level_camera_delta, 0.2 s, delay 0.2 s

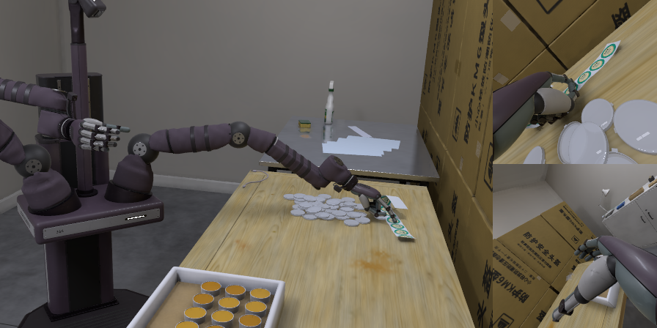R -327 332 1418, 100 9 -2, 0 -14 -99, 114, tips 15 -24 137, 21 109 141, 4 109 141, -13 110 136, -28 111 118. L 494 737 1845, 27 96 -8, -92 29 28, 0, tips 34 -89 105, 30 -120 139, 5 -31 67, -8 -30 61, -21 -30 56. Camera 727, 1 28 96, 100 -4 0

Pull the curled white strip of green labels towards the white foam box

R500500500500500500500 L498503500500500501500t501500501i499504501m500500500l500500501
